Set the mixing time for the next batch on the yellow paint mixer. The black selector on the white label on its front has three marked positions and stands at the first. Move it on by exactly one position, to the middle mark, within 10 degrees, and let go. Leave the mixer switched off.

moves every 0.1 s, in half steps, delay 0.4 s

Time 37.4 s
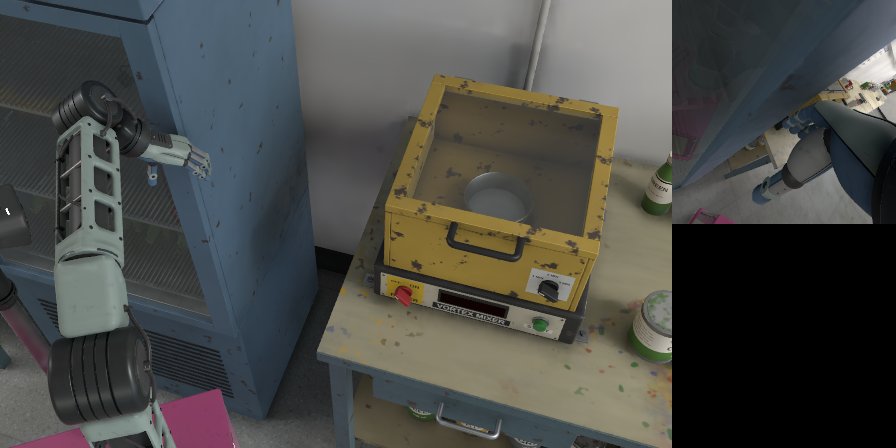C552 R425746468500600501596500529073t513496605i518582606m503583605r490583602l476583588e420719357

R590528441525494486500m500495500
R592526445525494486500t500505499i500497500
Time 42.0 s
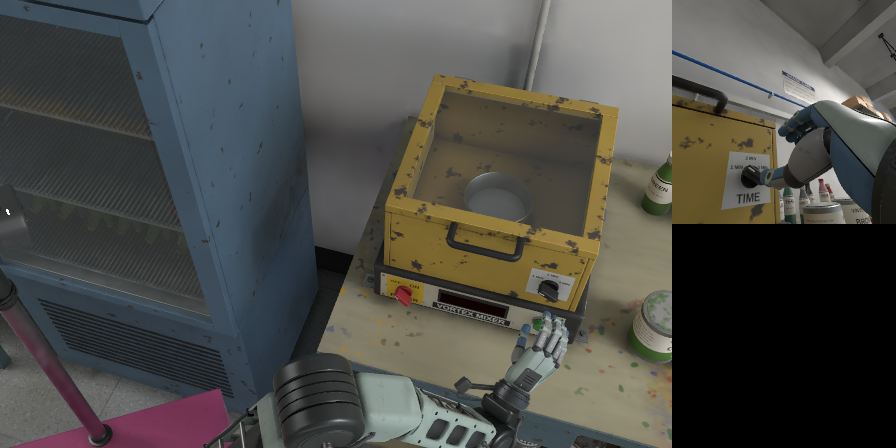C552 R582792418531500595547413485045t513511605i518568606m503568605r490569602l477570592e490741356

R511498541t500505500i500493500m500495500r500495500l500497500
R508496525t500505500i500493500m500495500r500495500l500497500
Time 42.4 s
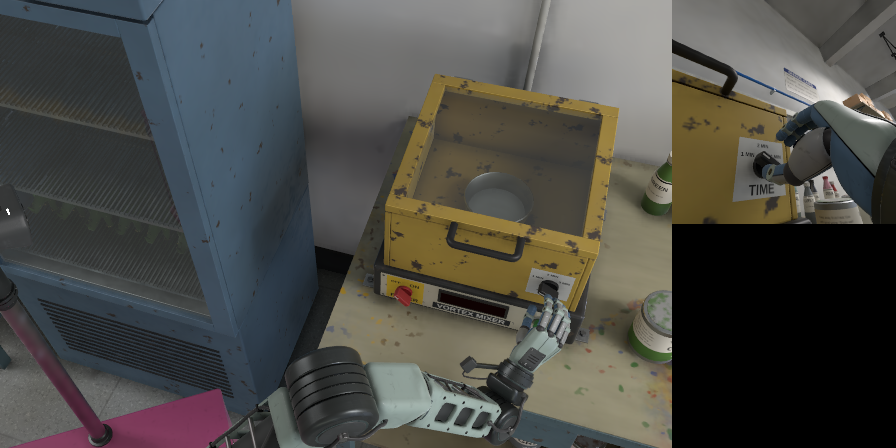C552 R586794429532500595547413484032t513516605i518560606m503561605r490562602l477565592e494744361

R498498501t500505500i500493500m500494500r500494500l500496500
Rt499506500i500492500m500494500r500494500l500495500
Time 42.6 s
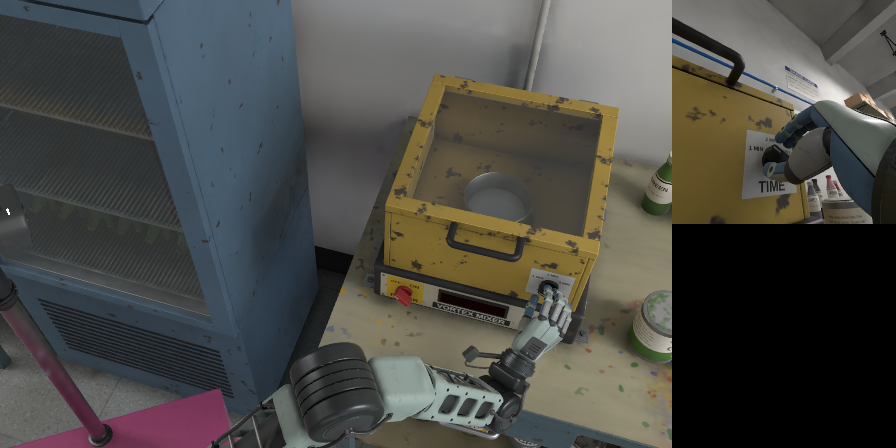C552 R587794434531500595547413484026t513519605i518556606m503558605r490559602l477563592e495746363

Rt499506500i500498499m500494500r500494500l500495500
Rt500501499i500498498m500494499r500494500l500494500
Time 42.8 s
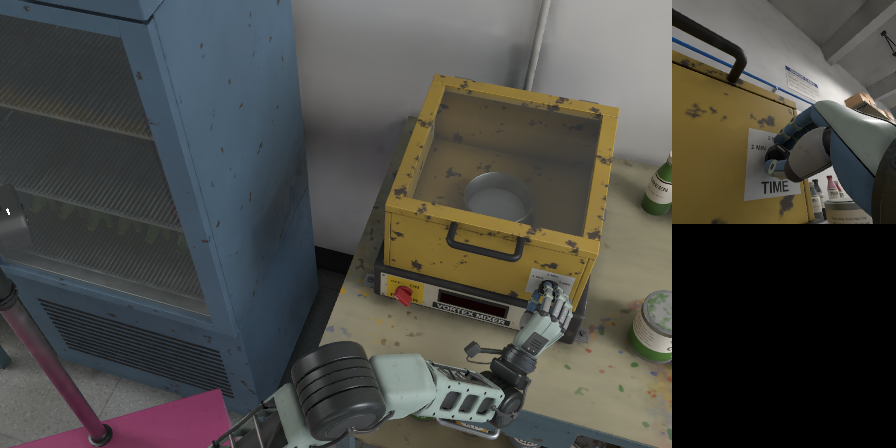C552 R588794435532500595547413484019t513522605i518552606m503555606r490556602l477561592e496746364

Rt501509497i499490497m500498498r500491500l500490500
Rt502523490i499482493m500495496r500496498l500487500
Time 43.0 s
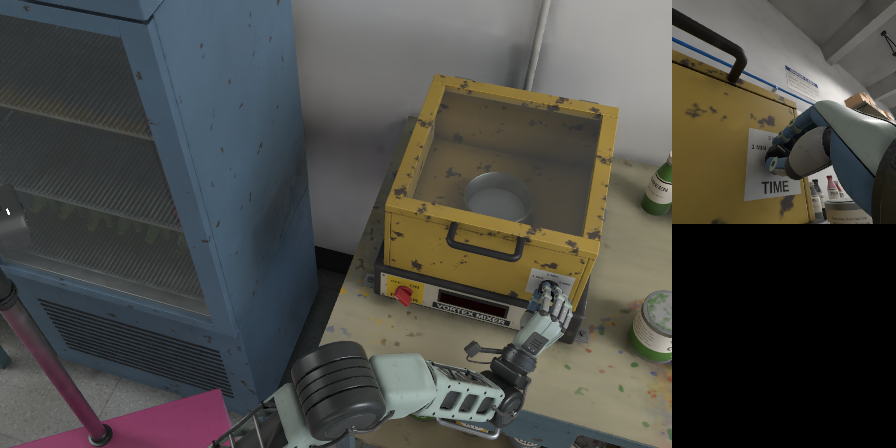C552 R588794436532500595547413484012t513525605i518549607m503551606r490552602l477559592e496746364

R496500501501500502500t504534483i498476490m501492495r501493497
R496500501503500510500t505536480i496475488m501491495r502492496
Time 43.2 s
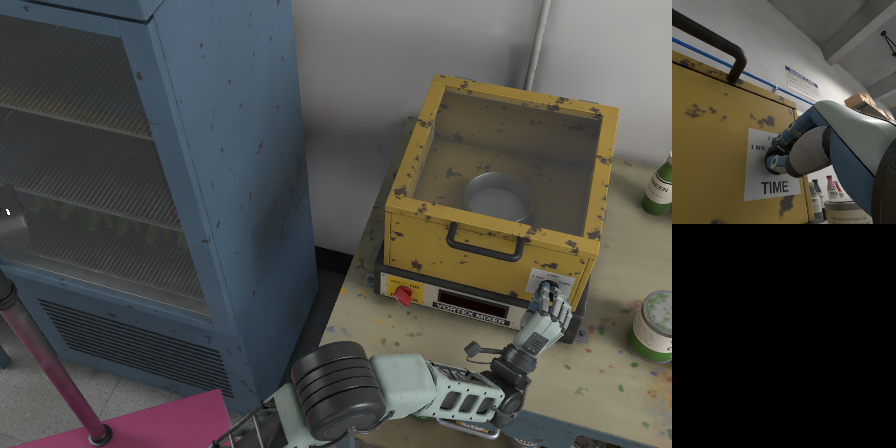C552 R588794435532500595547413484009t513527605i518548607m503549606r490549603l477556592e496746364

R496498501506500517500r501493497
R498498501509500527500m500491496
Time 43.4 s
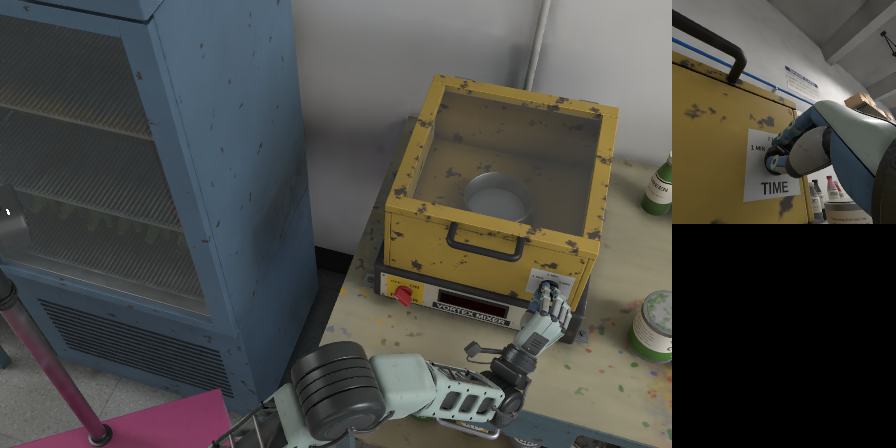C552 R588794435532500595547413484009t513526605i518547607m503548606r489547604l477551592e496746364

R500496500511498534500t505535481
R500496500512500536500
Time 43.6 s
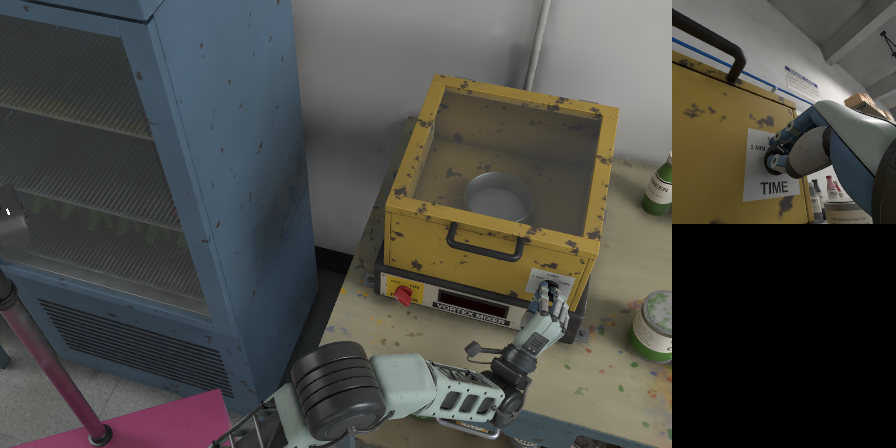C552 R588794435532500595548414484007t513528605i522546607m503547605r489547603l476543592e496746364

R498498501512500536500
R500498500512500536500
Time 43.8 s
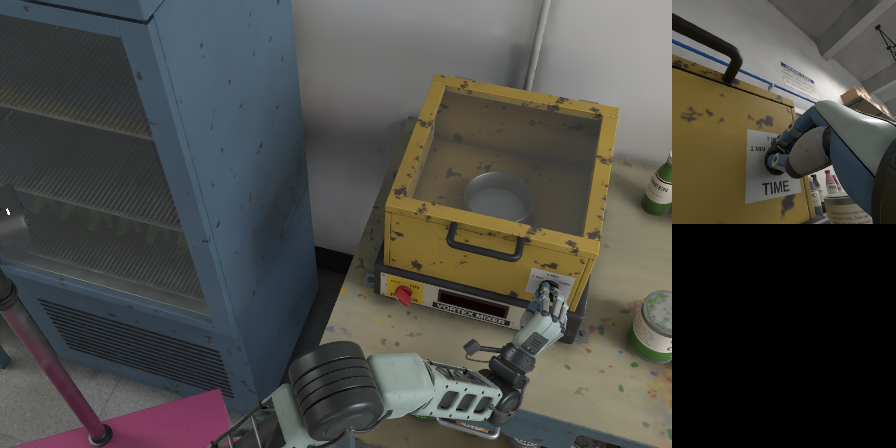C552 R588794435532500595553417482006t513528604i518547607m504547605r489547603l477542592e494745363

R500496500512500536500
R498496501512500536500
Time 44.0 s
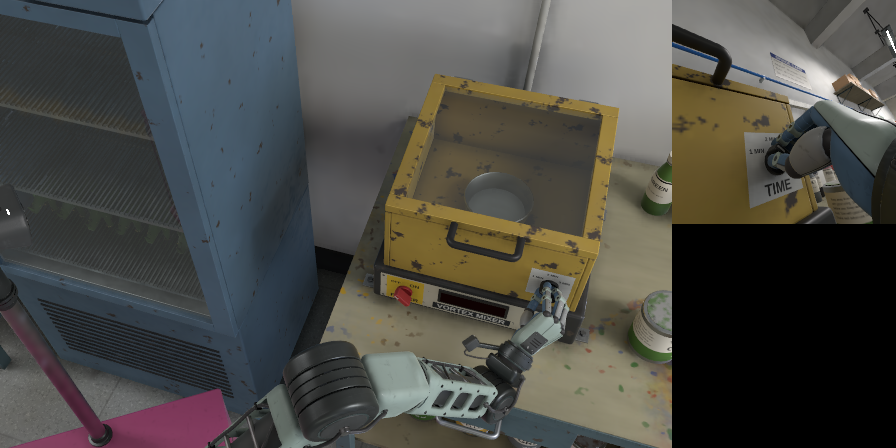C552 R589794435531500595563425479006t513529604i518547607m504547605r489546603l477541592e492743362

R500498500512500536500
R500498500512500536500
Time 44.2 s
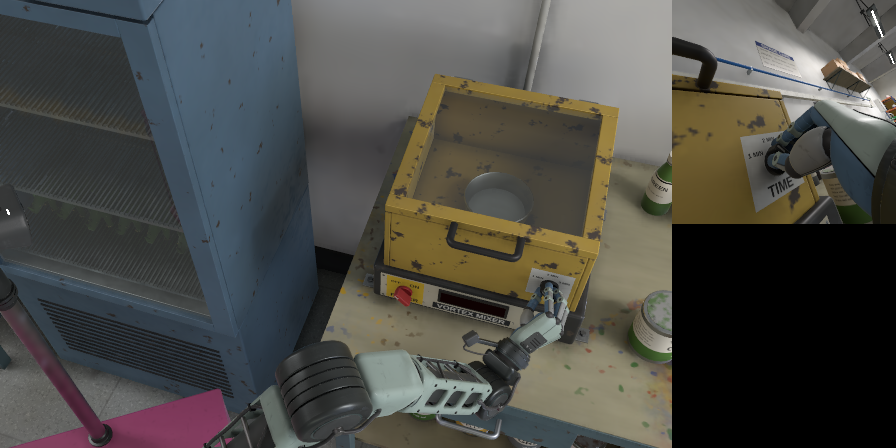C552 R589794435532500595572435476006t513529604i518547607m504547605r489546603l477541592e490742361

R500496500512500536500
R500496500512500536500
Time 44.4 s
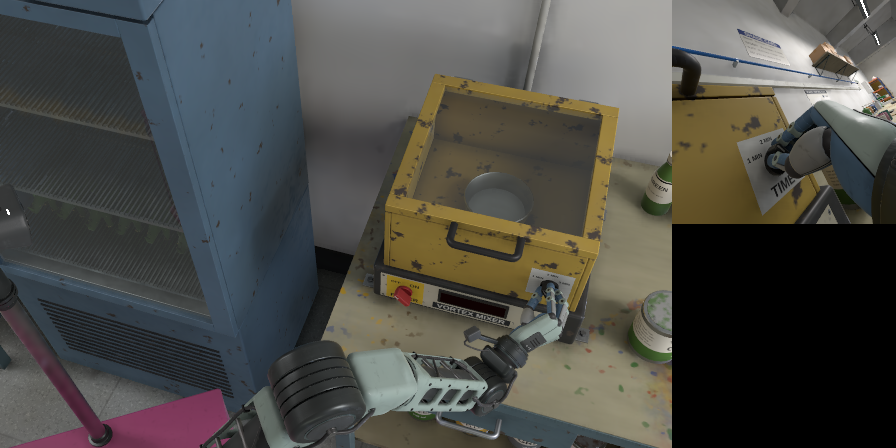C552 R589793435532500595580447473006t513528604i518547607m504547605r489546603l477541592e488740360

R498496501511500534500t504535481i498474487m500492496r502493497
R498496501509500527500
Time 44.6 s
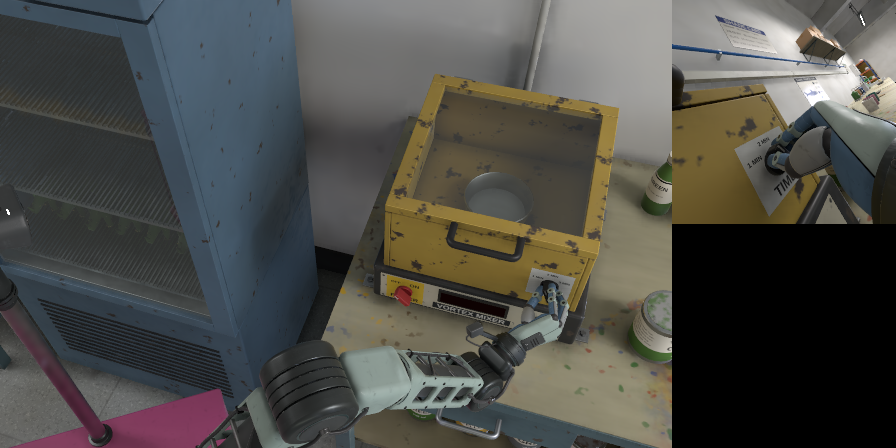C552 R589793435532500595587459471006t513529604i518547607m504547605r489546603l477541592e485738359

R498496501506500517500
R496496501502498508500
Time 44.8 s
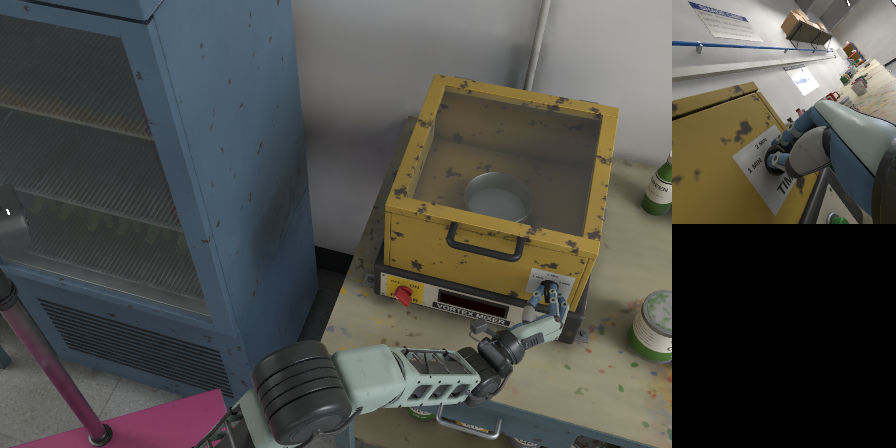C552 R590793435532500595591473469006t513528604i518547607m504547605r489546603l477541592e483736358

R496496501
R496496501501500502500
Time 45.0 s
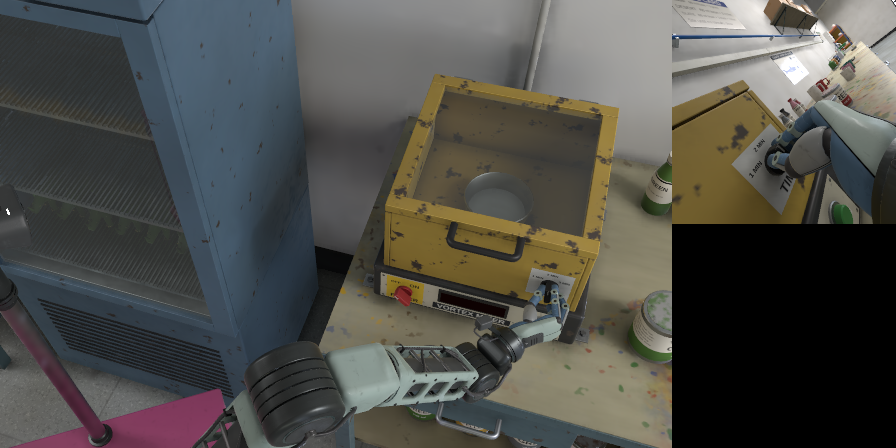C552 R590793435532500595594486468006t513529604i518547607m504547605r489546603l477541592e481735357

hold
hold
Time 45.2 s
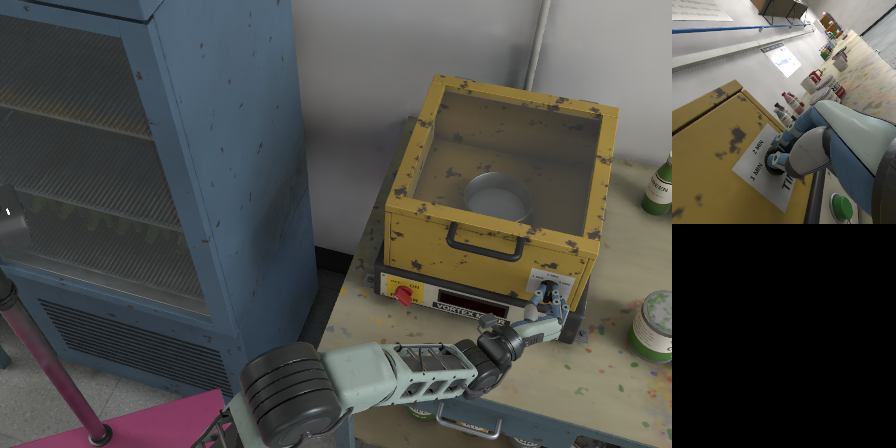C552 R590793435532500595594493468006t513529604i518547607m503547605r490546603l477541592e480734357

hold
Rt502527488i498480491m500494497r500495497
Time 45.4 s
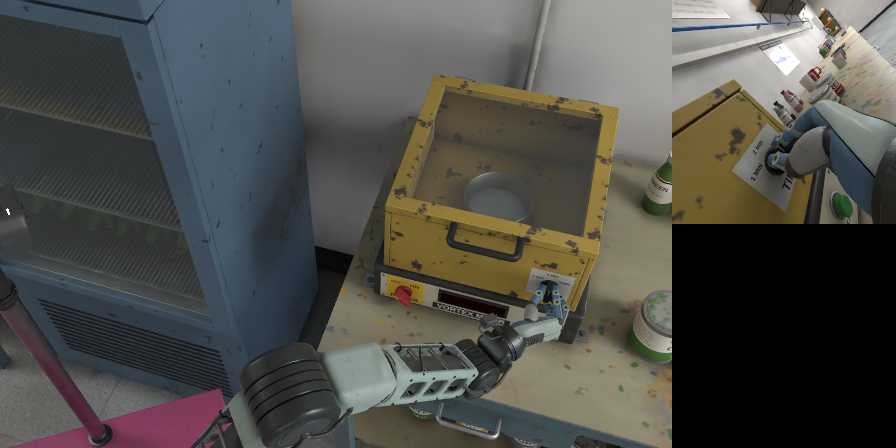C552 R590793435532500595595494469006t513529604i518547607m503547605r490546603l477541592e480734356

R496496499t501510497i500493498m500498499r500498499
R495496497t500499500i499501500m500501500r500501500l500501500
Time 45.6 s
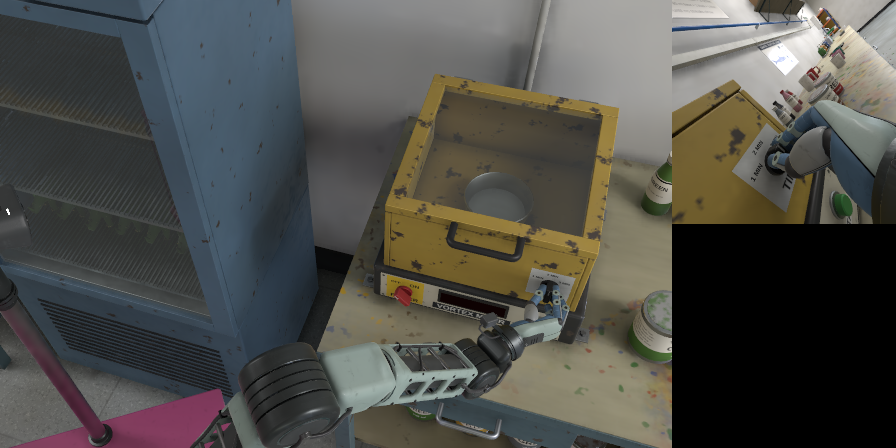C552 R590793435532500595595495468006t513529604i518547607m503547605r490546603l477541592e479734356

R493496492t500498500i499502500m500502500r500502500l500503500
R490496482t500497500i499503500m500503500r500503500l500504500
R488496470t500496499i499503499m500503499r500503500l500504500
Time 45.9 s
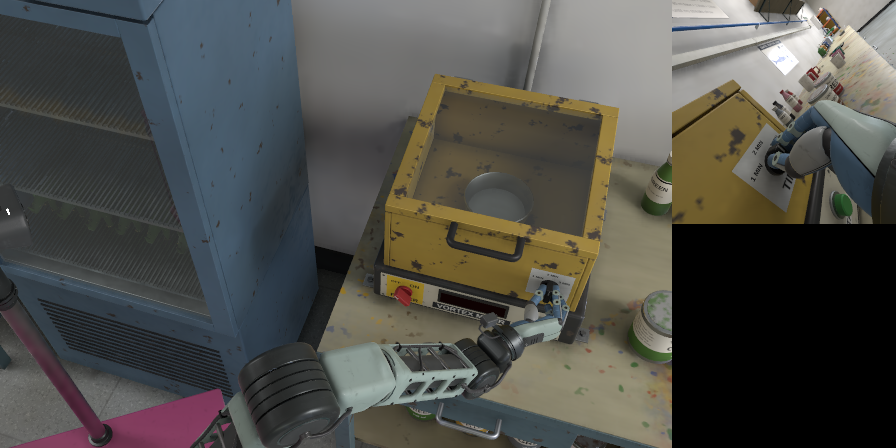C552 R590793435532500595595495468006t513529604i518547607m503547605r490546603l477541592e479734357

R484498457t500490500i500513499m501511500r501508499l500518500
R482498449t500484500i500516498m500516500r501517499l500520500
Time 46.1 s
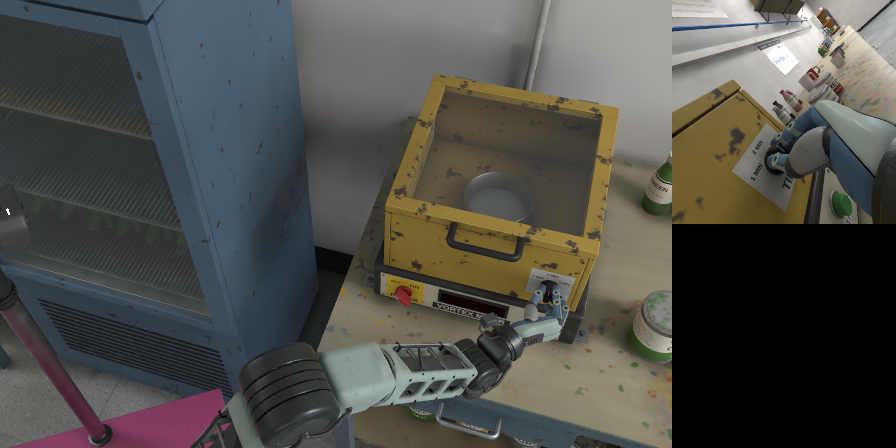C552 R590793435532500595595495468008t513528605i518549607m503548605r490548603l477542592e479734356

R480496445t500488500i500514498r500515499l500517500
R479496448i500507499l501511499
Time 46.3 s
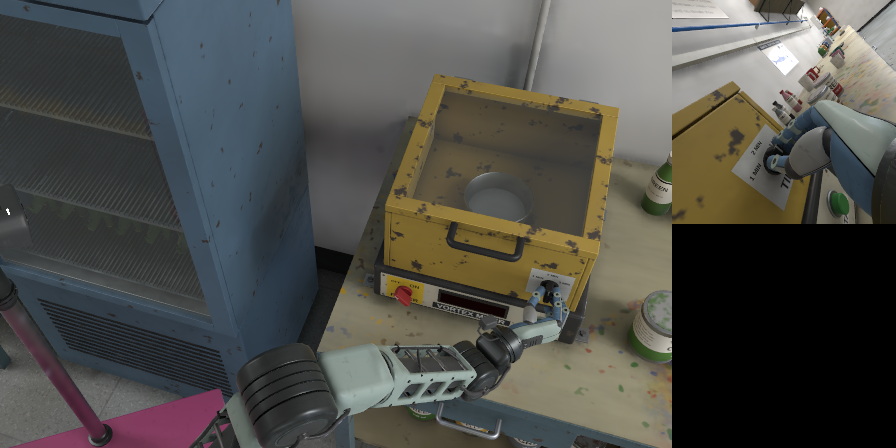C552 R589793433532500595595495468012t513526604i518551607m503550606r489550603l477544592e478734356

R481496454m500503500r499504500
R486498463
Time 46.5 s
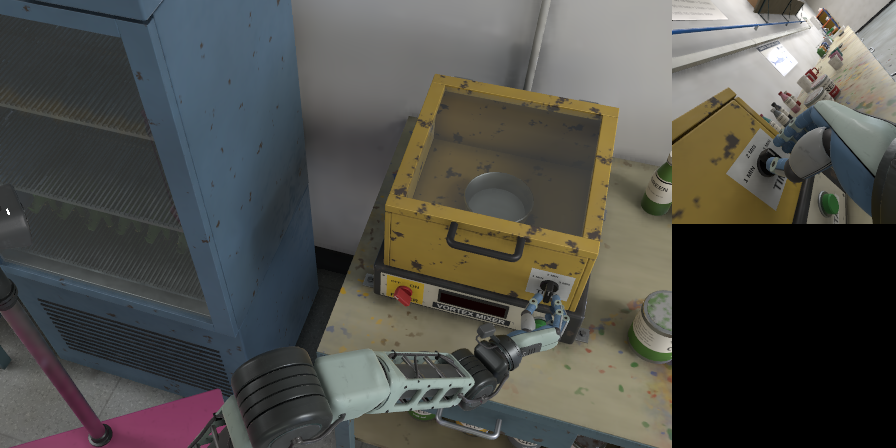C552 R588793428532500595595495468019t513522604i517554607m503554605r490552603l476549592e477732354

R490498476
R494496487
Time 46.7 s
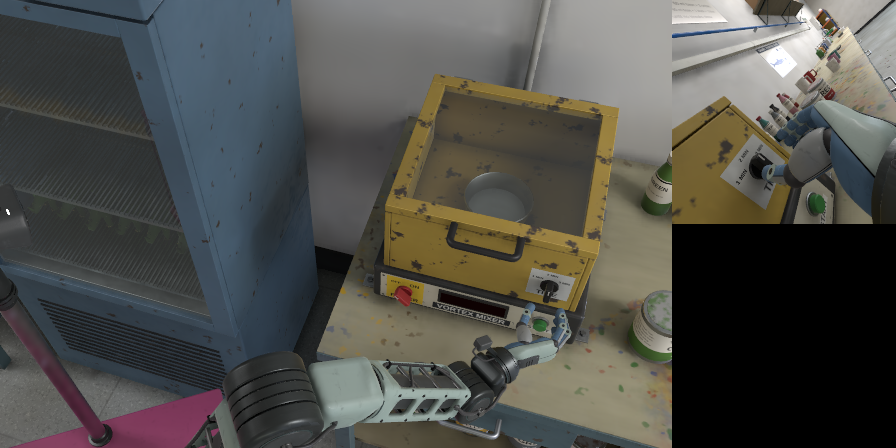C552 R586793422532500595595495468040t513513604i518565605m503565605r490564602l477563592e474731351

hold
hold
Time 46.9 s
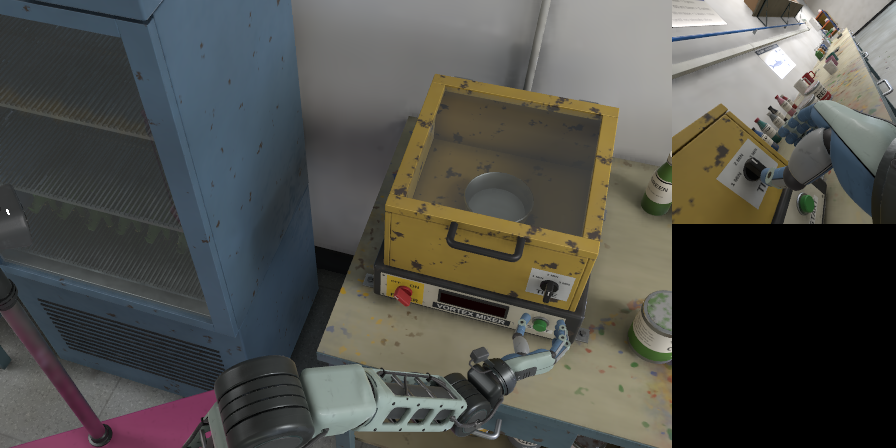C552 R584793417532500595595495468044t513511604i518568605m503567605r490567602l477568592e472730350

hold
hold
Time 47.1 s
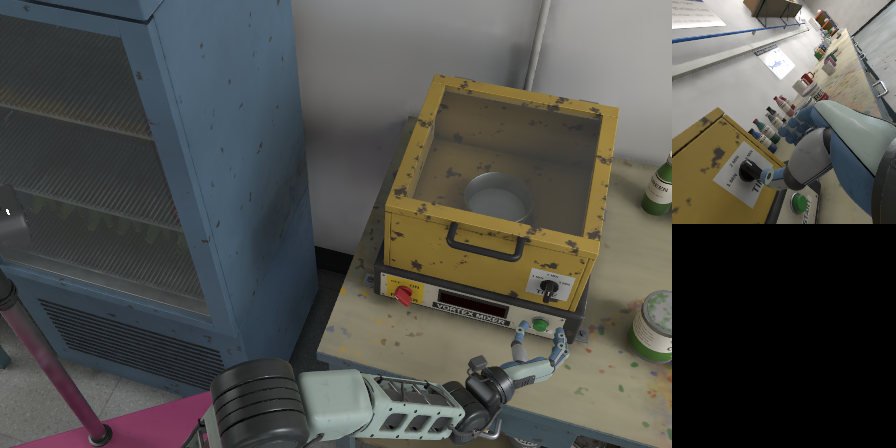C552 R583793414532500595595495468045t513510604i518568605m503568605r489568602l477569592e470729349

hold
hold
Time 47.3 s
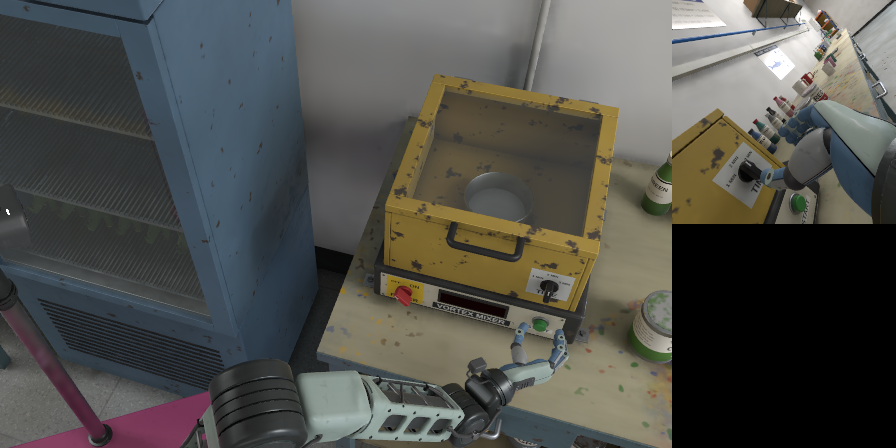C552 R583793414532500595595495468045t513510604i518568605m503568605r489568602l477569592e470729348

hold
hold
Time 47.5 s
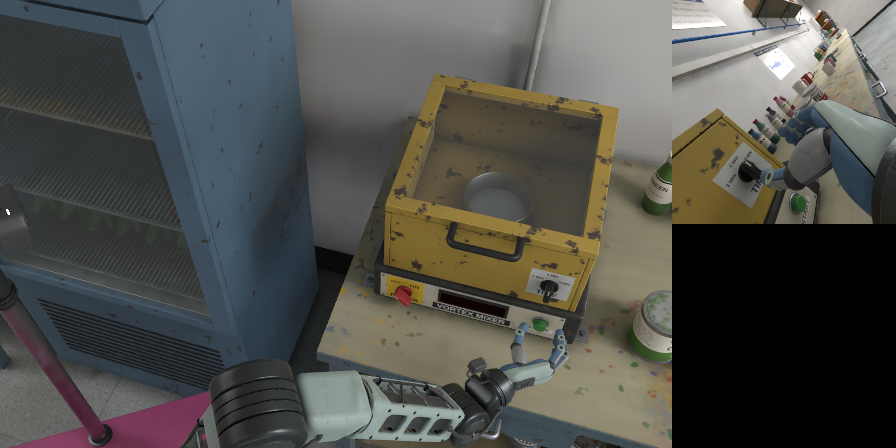C552 R583793414532500595595495468045t513510604i518568605m503568605r489568602l477569592e470729348

hold
hold
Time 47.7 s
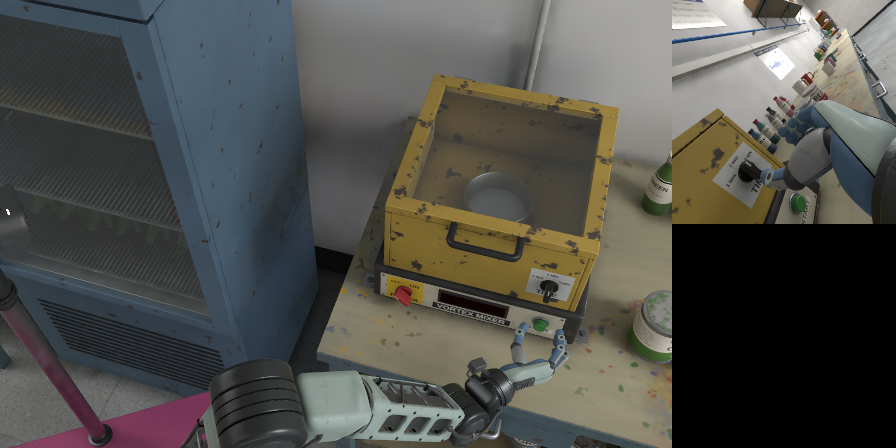C552 R583793414532500595595495468045t513510604i518568605m503568605r489568602l477569592e470729348

hold
hold
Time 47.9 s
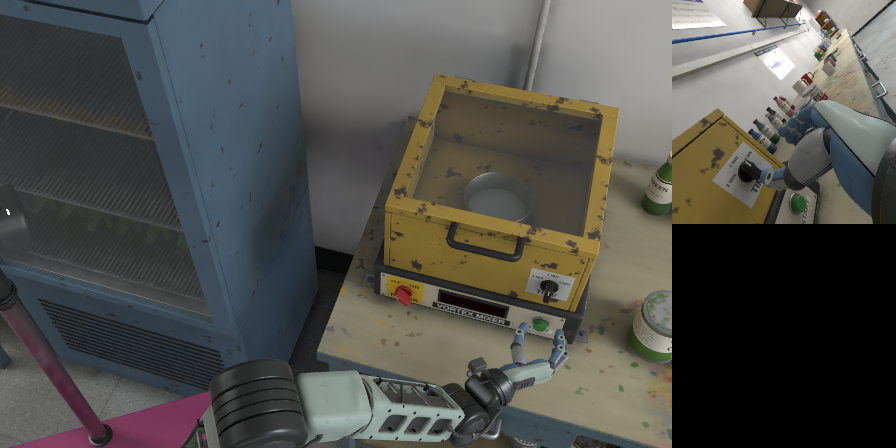C552 R583793414532500595595495468045t513510604i518568605m503568605r489568602l477569592e470729348

done
